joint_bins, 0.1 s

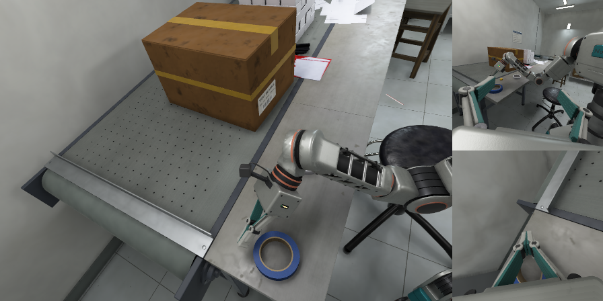R joints 37 13 16 91 64 -109 -146, 727 -407 72, 67 26 -70, -1 -93 -36, 0. L joints 47 25 -23 90 -89 101 -96, 525 70 269, -26 -96 -7, -96 26 -13, 144. Torso joints 281. Camera 724 -195 653, -4 -65 -76, -95 26 -18

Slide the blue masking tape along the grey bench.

128 128 128 128 128 128 128 0 128 128 128 128 128 128 128 255 128
